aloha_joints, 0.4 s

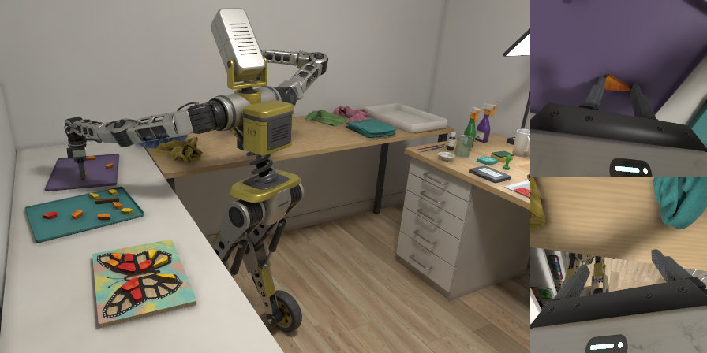R joints -8 110 27 121 -64 95 -142, 321 -337 257, 0 0 -100, 0 -100 0, 110. L joints 71 34 -57 31 63 -87 -122, 581 428 26, 1 0 -100, -91 41 -1, 45. Torso joints 393. Base. Camera -1119 1179 750, 62 -68 -39, -74 -67 1
[1.245, 0.591, -0.988, 0.534, 1.099, -1.524, -2.122, 0.41, -0.140, 1.922, 0.466, 2.104, -1.111, 1.650, -2.481, 1.00, 0.393, 0.000, 0.000, 0.000]

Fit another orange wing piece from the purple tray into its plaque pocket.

[1.260, 0.615, -0.981, 0.585, 1.099, -1.566, -2.101, 0.37, -0.139, 1.922, 0.466, 2.104, -1.111, 1.651, -2.481, 1.00, 0.393, 0.000, 0.000, 0.000]
